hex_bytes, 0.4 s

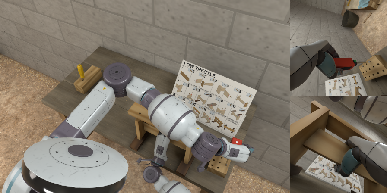R 80 1121 714, 46 19 86, 10 -98 17, 22, tips 22 30 149, 30 80 151, 6 65 151. L 341 980 520, 27 71 65, -93 1 37, 35, tips 19 -28 153, 27 -83 154, 5 -84 154. Base. Camera 1222, -3 77 64, 100 4 0

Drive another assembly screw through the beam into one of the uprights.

800800800800800800F0A8008008008008008008008008008187F9814800800800D4B800800800800800800800800800800800800
